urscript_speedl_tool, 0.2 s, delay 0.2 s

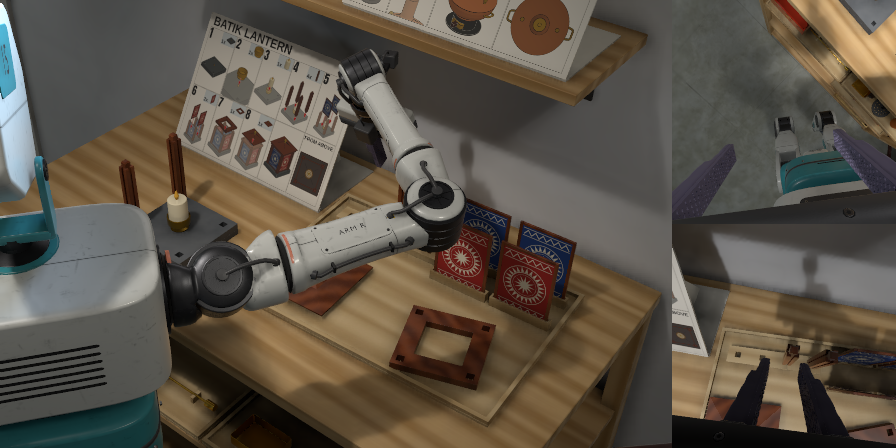R 113 960 1412, 24 91 35, 81 1 -58, 38. L -542 780 1067, 0 100 0, 97 0 25, 128. Base. Camera 1991, 1 61 79, 100 -1 0

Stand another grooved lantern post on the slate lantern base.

speedl(in_tool([0.001, 0.005, 0.004, 0.00, 0.00, 0.00]), a=5) # right
rq_move(180) # right
speedl(in_tool([0.000, 0.000, 0.000, 0.00, 0.00, 0.00]), a=5) # left
rq_move(0) # left
set_base([0.000, 0.000, 0.00])
